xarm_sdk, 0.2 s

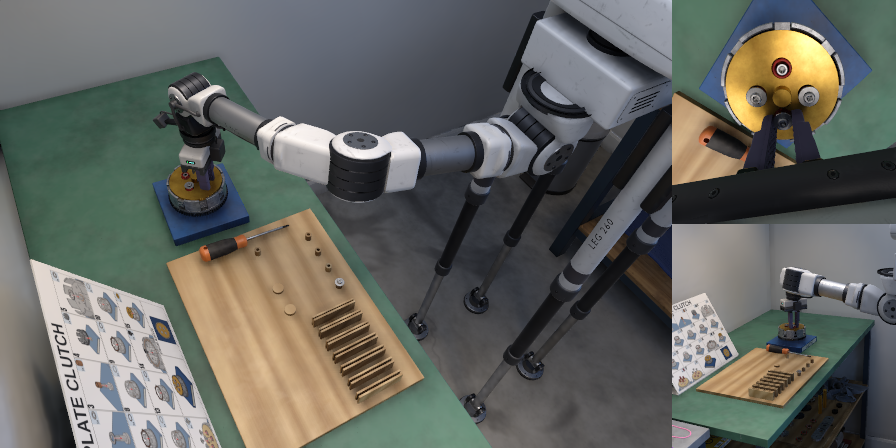R 749 -368 102, 0 0 -100, -63 -78 0, 19. Base. Camera 932 410 933, -35 -52 -78, -87 49 7
arm.set_servo_cartesian([749.0, -367.9, 102.4, -180.0, 0.0, -38.9])
arm.set_gripper_position(144)
base.move(0.0, 0.0, 0.0)

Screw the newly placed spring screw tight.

arm.set_servo_cartesian([750.5, -366.3, 102.4, -180.0, 0.0, -67.9])
arm.set_gripper_position(0)
base.move(-0.1, 0.0, 0.0)
